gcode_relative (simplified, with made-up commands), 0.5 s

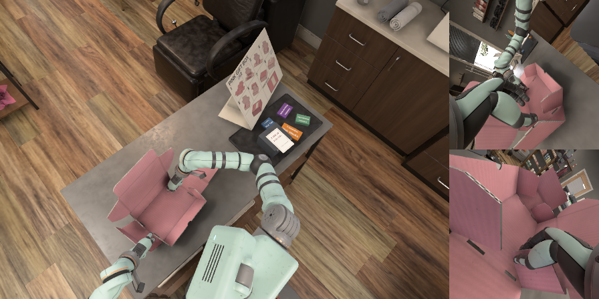R 502 -126 30, 18 1 -98, -1 100 0, 0, tips 15 34 105, 17 44 105, 4 40 102. L 364 112 169, 23 -8 -97, -20 97 -13, 26, tips 13 -20 105, 18 -58 105, 3 -59 105. Base. Camera 78 81 1252, 29 -36 -89, -73 -68 4

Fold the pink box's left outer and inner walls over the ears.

T1 G91 G1 X0.0 Y-0.9 Z-0.1
T2 G91 G1 X22.8 Y-47.3 Z-71.3 A12.1 B0.8 C-2.7 S10.2
T2 M100 (thumb) 0.5 -9.4 -2.7
T2 M100 (index) 0.0 4.7 -0.2
T2 M100 (middle) 0.0 2.8 0.2
